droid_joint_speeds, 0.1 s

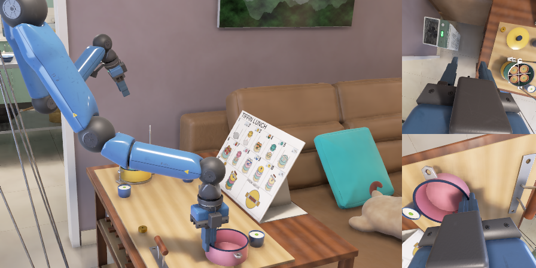R joints 32 23 59 0 -83 59, 494 -472 852, 0 0 -100, -100 1 0, 4. L joints 22 7 126 0 -108 -23, 484 381 1108, 41 16 -90, 2 -99 -17, 51. Torso joints 808. Base. Camera 3 -1484 1539, 39 87 -31, 91 -40 3

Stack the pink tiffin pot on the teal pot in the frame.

[0.00, -0.05, 0.30, 0.00, -0.25, 0.00, 1.00, 0.01, 0.00, 0.00, 0.01, 0.00, 0.00, 0.46, 0.000, 0.000, 0.000, 0.00]
